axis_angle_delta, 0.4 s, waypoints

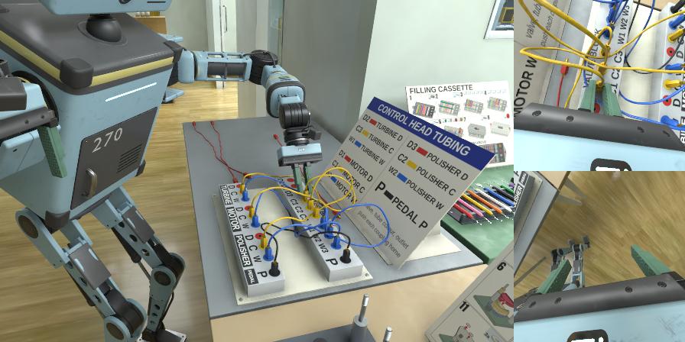R 299 -382 311, 0 0 -100, 0 -100 0, 110. L 552 150 68, 34 -48 -81, -82 -58 0, 14. Base. Camera 707 -600 525, -32 82 -47, 93 37 1

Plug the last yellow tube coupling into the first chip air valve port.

right position: 0.0 0.1 0.0; rotation: -0.73 0.69 0.02 0.1
left position: -0.3 0.1 -2.0; rotation: 0.57 0.82 0.00 1.8; gripper: 0.0
base: 0.0 0.0 0.0
